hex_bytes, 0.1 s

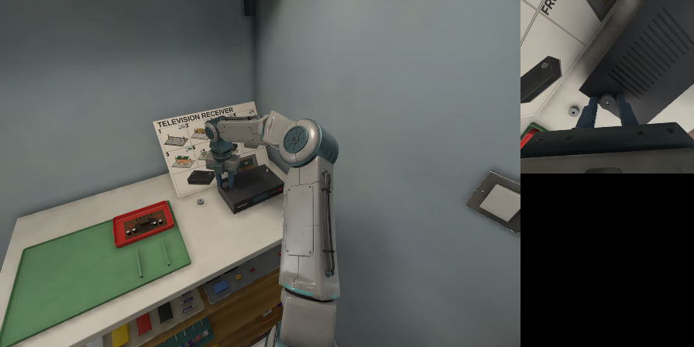R -129 559 668, 0 100 0, 97 0 -25, 34. Base. Camera 1484, 0 61 79, 100 0 0

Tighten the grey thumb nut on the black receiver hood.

8007FF8007F380268FB1E800800800
